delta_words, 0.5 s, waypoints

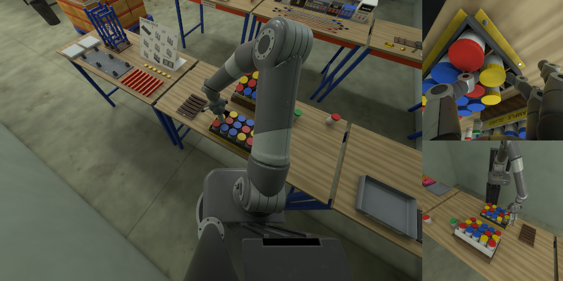R 67 768 568, 24 97 10, -23 -5 97, 47, tips 0 -37 176, 30 95 176, 0 34 178, -30 94 177. Base. Camera 858, 0 89 45, 100 0 0

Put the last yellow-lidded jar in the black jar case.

R down 1 away 1 tipaway 0 open 16t500491500i500515492m500509500r500515492 B500500500
